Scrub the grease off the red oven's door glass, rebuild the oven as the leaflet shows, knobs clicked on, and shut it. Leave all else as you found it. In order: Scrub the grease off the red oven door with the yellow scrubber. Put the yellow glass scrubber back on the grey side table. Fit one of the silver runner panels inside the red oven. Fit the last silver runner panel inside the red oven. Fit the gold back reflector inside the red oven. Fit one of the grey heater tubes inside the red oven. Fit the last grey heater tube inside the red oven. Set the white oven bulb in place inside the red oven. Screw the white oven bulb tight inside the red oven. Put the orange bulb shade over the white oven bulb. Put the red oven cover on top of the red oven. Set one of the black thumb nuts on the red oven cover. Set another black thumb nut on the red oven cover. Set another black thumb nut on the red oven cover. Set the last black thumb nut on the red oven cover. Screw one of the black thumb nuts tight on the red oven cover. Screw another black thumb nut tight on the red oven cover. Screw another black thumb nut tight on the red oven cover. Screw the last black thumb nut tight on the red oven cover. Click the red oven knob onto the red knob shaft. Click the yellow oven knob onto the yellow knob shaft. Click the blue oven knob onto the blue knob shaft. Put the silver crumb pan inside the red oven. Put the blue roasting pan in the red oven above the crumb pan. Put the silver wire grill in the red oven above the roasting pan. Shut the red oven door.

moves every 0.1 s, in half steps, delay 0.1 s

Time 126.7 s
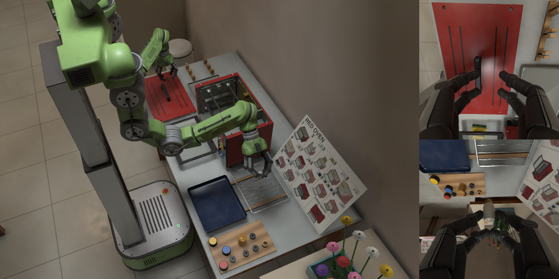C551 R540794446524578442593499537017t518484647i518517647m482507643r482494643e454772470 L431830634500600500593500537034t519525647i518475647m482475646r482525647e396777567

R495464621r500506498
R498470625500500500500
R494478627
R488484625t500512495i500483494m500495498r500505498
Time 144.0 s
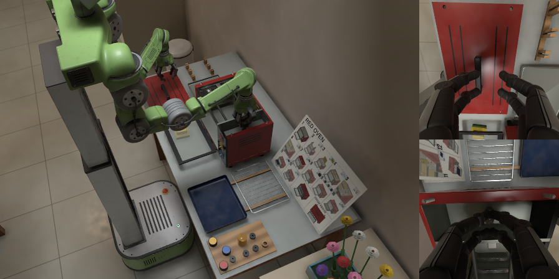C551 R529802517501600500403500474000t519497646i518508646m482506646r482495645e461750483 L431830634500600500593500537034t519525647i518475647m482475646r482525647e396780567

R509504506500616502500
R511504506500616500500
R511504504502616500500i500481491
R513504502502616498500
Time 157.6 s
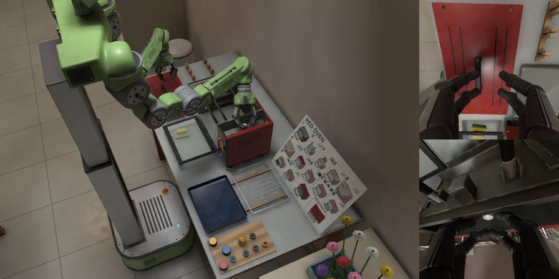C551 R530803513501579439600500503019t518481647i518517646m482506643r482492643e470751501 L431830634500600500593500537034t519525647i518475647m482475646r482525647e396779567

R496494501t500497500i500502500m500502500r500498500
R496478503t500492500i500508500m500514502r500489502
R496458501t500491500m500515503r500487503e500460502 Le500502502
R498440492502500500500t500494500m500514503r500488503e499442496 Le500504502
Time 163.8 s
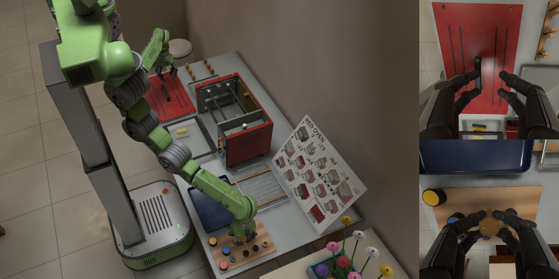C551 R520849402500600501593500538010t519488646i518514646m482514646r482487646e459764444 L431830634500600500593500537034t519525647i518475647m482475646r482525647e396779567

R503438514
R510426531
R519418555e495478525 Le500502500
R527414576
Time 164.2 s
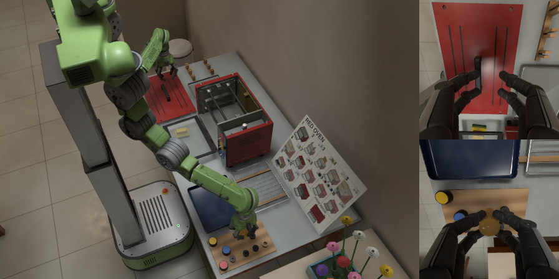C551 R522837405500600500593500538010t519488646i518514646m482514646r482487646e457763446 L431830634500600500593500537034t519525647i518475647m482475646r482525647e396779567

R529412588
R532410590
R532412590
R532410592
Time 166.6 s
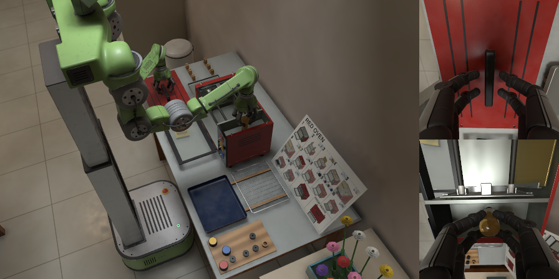C551 R529799516500600500593500538010t519488646i518514646m482514646r482487646e462752482 L426848626500600500593500537034t519525647i518475647m482475646r482525647e391781557

R498520498i501479490m501478490r501522489
R497518496i501479490m501478490r501522490
Ri501479490m501478490r501522490
R500502498i501479490m501478490r501522489
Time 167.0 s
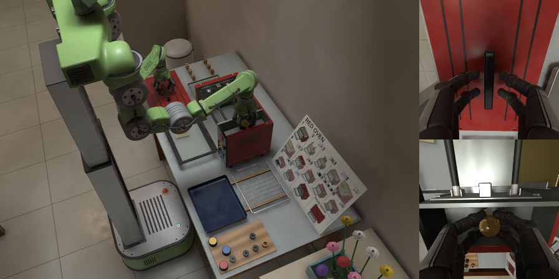C551 R529804516500600500593500538010t519488646i518514646m482514646r482487646e461755482 L426849626500600500593500537034t519525647i518475647m482475646r482525647e391781557

Ri501479490m501478490r501522489
Ri501479490m502478490r502522489
R498498498i502479490m502478490r502522489 L498498498
Ri502479490m502478490r502522489
R497498496i502479490m502478490r502522489
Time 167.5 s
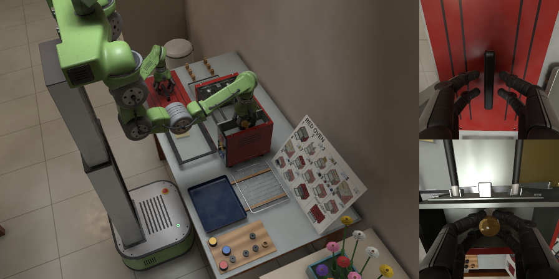C551 R529805516500600500593500538010t519488646i518514646m482514646r482487646e461755482 L426849626500600500593500537034t519525647i518475647m482475646r482525647e391781557

Ri502479490m502478490r502522489 L499496496
Ri502479490m502478490r502522489
Ri502479490m502478490r502522489
Ri502479490m502478490r502522489
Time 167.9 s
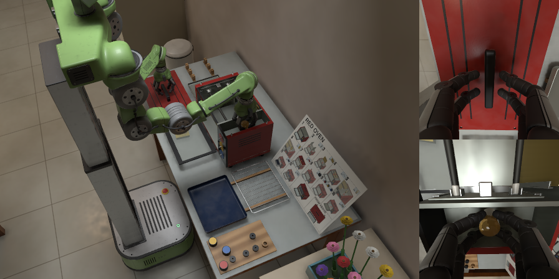C551 R529805516500600500593500538010t519488646i518514646m482514646r482487646e461755482 L426849625500600500593500537034t519525647i518475647m482475646r482525647e391781557

Ri502479490m502478490r502522489
Rt499507498i501489496m501489496r501512496 Lt500494500i500506500m500505500r500494500
Rt500501500i500499500m500499500r500501500 L498500498t500488500i500511500m500510500r500489500
Rt500499500i500501500m500501500r500499500 Lt500487500i500512500m500511500r500488500
Rt500499499i500501499m500501499r500499499 Lt500494500i500506500m500510500r500494500
R500498498t500498499i500501499m500501499r500498499 Lt500500499m500505500r500500499
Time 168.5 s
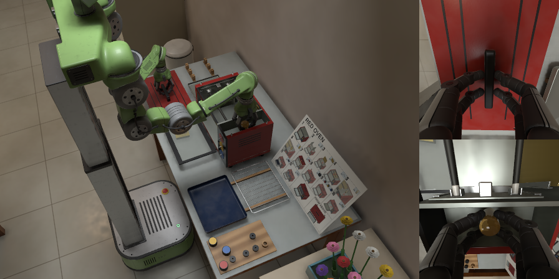C551 R529805516500600500593500538014t519486647i518516646m482516647r482485647e461755482 L426849625500600500593500537015t519515648i518484647m482484647r482516647e391781557

Rt500498500i500502500m500502500r500498500 Lt500491496i500512495m500510496r500489495
R498486498t500490500i500509500m500509500r500491500 Lt500477489i500529485m500527486r500471485
R498466498t500488500i500511501m500511500r500489500 L500500500t500467482i500541473m500539474r500458473
R499444496t500492500i500507500m500507500r500493500 Lt500467480i500543470m500541471r500457471
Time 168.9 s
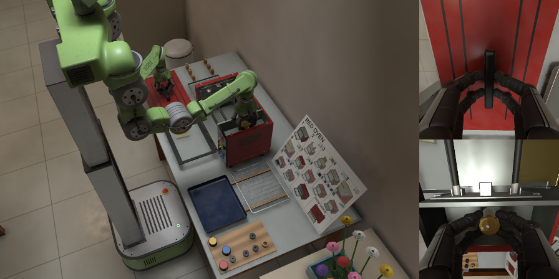C551 R529803516500600501593500538026t519479646i518521646m482521646r482480646e461755482 L426849625500600500593500537012t519514647i518486646m482486646r482514646e391781557

R498426492500498500500t500498500i500502500m500502500 Lt500469481i500542471m500541472r500459473
R504430471500484500500i500499500 Lt500470483i500541474m500539474r500461475
R513456432500460500500 Lt500471483i500540474
R521484398500440500500 L498486498i500540475m500538475r500462476
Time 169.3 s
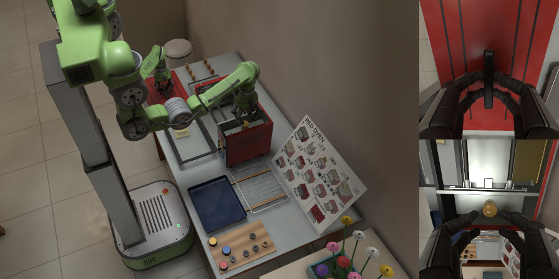C551 R530789512500600501589499546035t519475646i518525646m482526646r482475646e462748481 L426849625500600500593500537011t519513646i518486646m482486646r482513646e391781557

R525498379500432500500 L500466498t500472484
R526508373498428500500e500480457 L504442501i500539475m500538476r500463477e500500502
R522516371498424500500e500482459 L511422502e506498511
R516526373498422500500e499490462 L524406510m500537476e513494526
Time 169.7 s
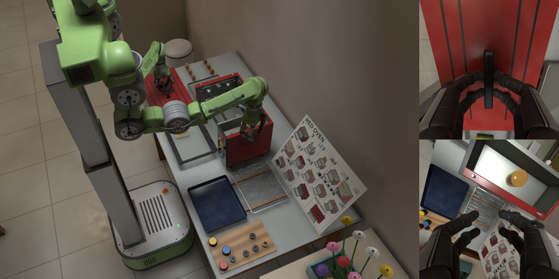C551 R535790487500600501556499583034t519475646i518525646m482526646r482475646e461744473 L426841625500600500593500537011t519513646i518486646m482486646r482513646e391781557

R512534373500422498500 L542390518
R507546378500422498500 L558382525
R500554384498424498500 L569384529500498500500
R496562387498424498500 L578388532
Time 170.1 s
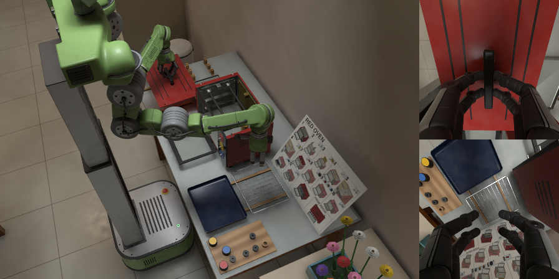C551 R537798460500600502502498600034t519475646i518525646m482526646r482475646e461743464 L436819629500600500593500537011t519513646i518486646m482486646r482513646e396779565

R491568390498424498500 L581390531
R489572390500424498500 L587390526
R487572392500426498500 L588394513
R487576394498426498500 L597404497
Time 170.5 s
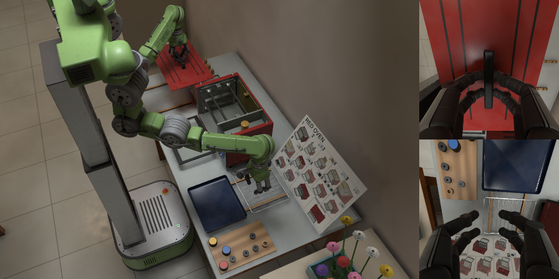C551 R535813437499600502449498586034t519475646i518525646m482526646r482475646e461746457 L454798635499600499593501538011t519513646i518486646m482486646r482513646e407765578

R489580400498424498500 L606422477
R491586410498422498500 L609440452
R493592424498422498500 L604458429
R494584446500436498500 L592474407
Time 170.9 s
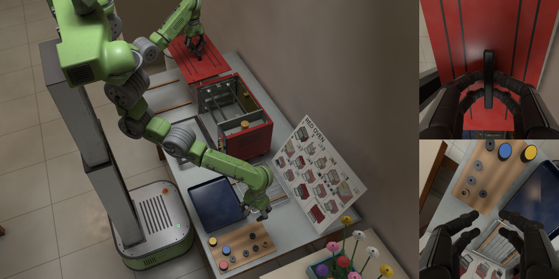C551 R533830417499600501411499545034t519475646i518525646m482526646r482475646e465749449 L477783628499600500593501538011t519513646i518486646m482486646r482513646e420749583

R495564473500454498500 L579482393
R497540493498472498500 L565486385
R498520500498484498500 L554492379
R498508502 L548494379
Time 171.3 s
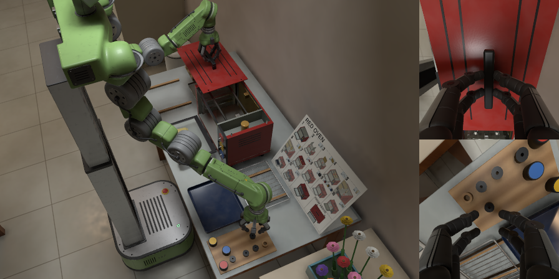C551 R533843411499600500401499516034t519475646i518525646m482526646r482475646e469752444 L493781605499600500593500538011t519513646i518486646m482486646r482513646e427746576

R498502502500498498500 L548494379
L549496376
L549496376
L544498383
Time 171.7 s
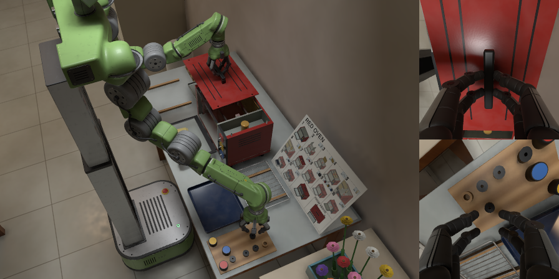C551 R533844411499600500401499514034t519475646i518525646m482526646r482475646e469752444 L504781578500600501593500538011t519513646i518486646m482486646r482513646e432746566

R498498500 L538498395
L530500415
L525502432
L520504445t499473485m500538475r500464478
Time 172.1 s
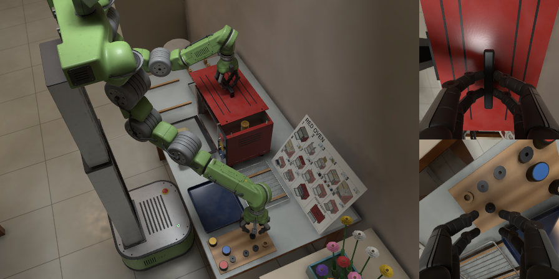C551 R533844411499600500401499514034t519475646i518525646m482526646r482475646e469752444 L512782556499600501593500538011t519513646i518486646m482486646r482513646e439746558

L515504454
L512502465
L506500478
L500498492
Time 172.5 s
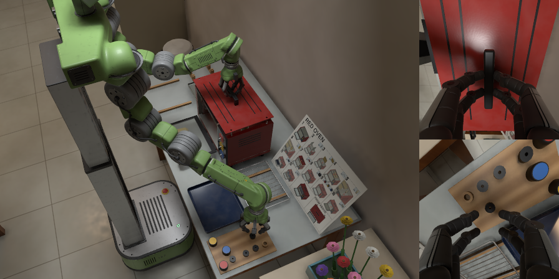C551 R533844411499600500401499514034t519475646i518525646m482526646r482475646e469752444 L516784547500600500593500538011t518513646i518486646m482486646r482513646e443748553

L498496498
hold
hold
L496496501
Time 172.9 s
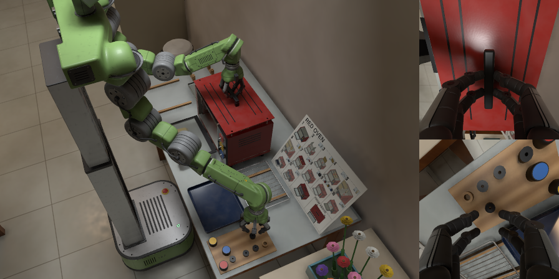C551 R533844411499600500401499514034t519475646i518525646m482526646r482475646e469752444 L516784546500600500593500538011t518513646i518486646m482486646r482513646e444748553

hold
hold
R496496503
hold
hold
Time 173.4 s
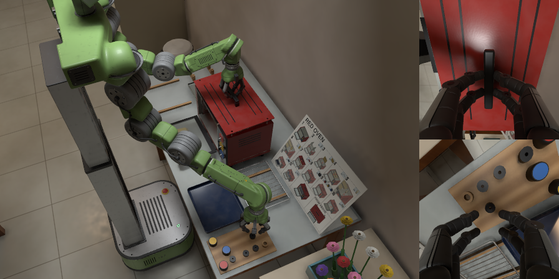C551 R533844411499600500401499514034t519475646i518525646m482526646r482475646e469752444 L517784546500600500593500538011t518513646i518486646m482486646r482513646e444748553

hold
R496498501 L496496503
L498500502500502500500
L498504502
L498506502500502500500
